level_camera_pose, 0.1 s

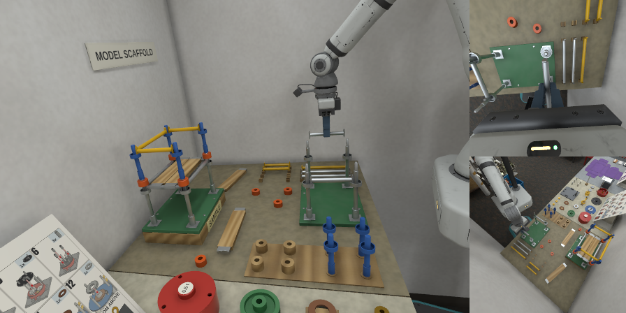R 271 300 913, 0 100 0, 24 0 97, 11. Base. Camera 1317, -5 35 94, 99 14 0
R568575478500600500524500597011 B500500500

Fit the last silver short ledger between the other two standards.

R568578479500600500524500597000
